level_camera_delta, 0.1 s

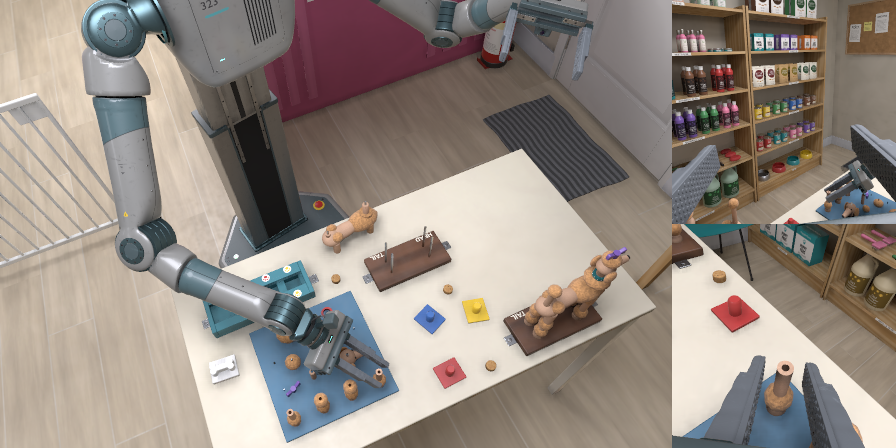R 6 1136 332, 73 61 -31, -39 0 -92, 37. L 337 679 782, -32 7 -94, -94 -13 31, 128. Base. Camera 2018, -7 84 54, 100 8 0

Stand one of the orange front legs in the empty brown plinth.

R501500500501500499463 L500500500500500500500 B500500500
